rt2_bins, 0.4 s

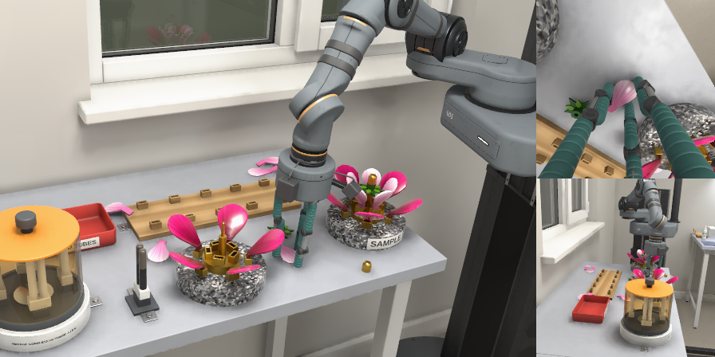R 552 146 17, 5 -3 -100, -20 98 -4, 38. Base. Camera 950 1155 746, -28 -84 -47, -96 28 7

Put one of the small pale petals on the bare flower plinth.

0 128 128 135 128 128 128 206 128 128 128
